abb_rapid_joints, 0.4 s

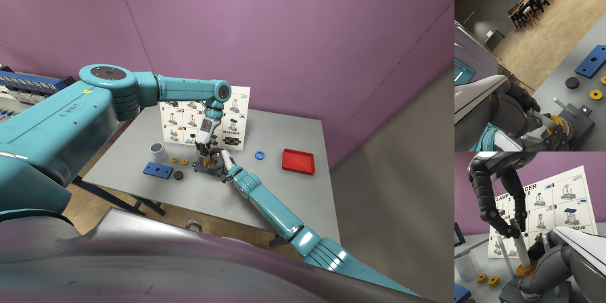R joints 21 -1 -55 71 12 -9 64, 425 182 79, 2 87 -50, 98 9 19, 34, tips 15 21 124, 21 66 125, 4 74 126. L joints 85 22 -106 67 113 -100 -144, 425 184 154, 0 -1 -100, 99 -14 0, 7, tips 16 -34 124, 24 -56 126, 7 -56 126. Torso joints 437. Base. Head 14 54. Camera 103 18 633, 57 14 -81, 25 -97 0
T_ROB_R: MoveAbsJ [21.0,-0.9,-54.7,71.0,12.3,-9.2,64.2], vmax, fine, tool0;
T_ROB_R: g_MoveTo 33.8;
T_ROB_R: Set_thumb [15.5,21.1,124.5];
T_ROB_R: Set_index [20.7,66.1,124.6];
T_ROB_R: Set_middle [4.2,73.7,125.8];
T_ROB_L: MoveAbsJ [85.3,21.5,-105.6,66.7,113.4,-100.2,-144.1], vmax, fine, tool0;
T_ROB_L: g_MoveTo 7.1;
T_ROB_L: Set_thumb [15.9,-34.2,124.5];
T_ROB_L: Set_index [24.4,-56.2,126.0];
T_ROB_L: Set_middle [6.7,-56.4,125.8];
Set_torso [436.5];
Set_base [0.0,0.0,0.0];
Set_head [14.3,54.3];

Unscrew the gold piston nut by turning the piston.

T_ROB_R: MoveAbsJ [21.1,-1.0,-54.9,70.3,12.5,-8.9,64.2], vmax, fine, tool0;
T_ROB_R: g_MoveTo 18.5;
T_ROB_R: Set_thumb [13.7,27.4,123.4];
T_ROB_R: Set_index [20.5,65.5,124.4];
T_ROB_R: Set_middle [4.4,68.5,124.6];
T_ROB_L: MoveAbsJ [87.9,17.7,-110.0,73.4,102.5,-103.7,-162.9], vmax, fine, tool0;
T_ROB_L: g_MoveTo 0.0;
T_ROB_L: Set_thumb [16.5,-48.9,119.3];
T_ROB_L: Set_index [22.1,-47.1,122.8];
T_ROB_L: Set_middle [5.9,-49.8,122.3];
Set_torso [437.5];
Set_base [0.1,0.0,0.0];
